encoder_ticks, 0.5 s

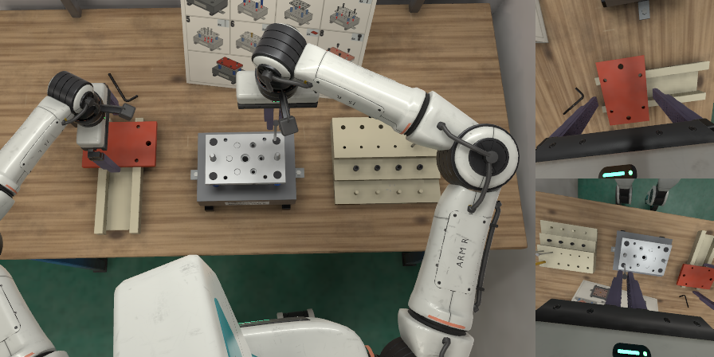R joints 108 24 -96 83 -74 94 -116, 499 -104 261, 0 0 -100, 10 100 0, 11. L joints 83 35 -94 68 -92 80 -62, 573 255 65, 0 0 -100, -100 10 0, 128. Torso joints 382. Base. Camera 178 -46 1104, 25 -3 -97, -12 -99 1
3275,2319,961,2991,1206,3118,731,11,2994,2444,978,2820,997,2961,1342,128,382,0,0,2048

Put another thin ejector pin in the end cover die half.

3259,2239,947,2949,1204,3084,763,9,2993,2444,978,2820,998,2960,1341,128,383,0,0,2048
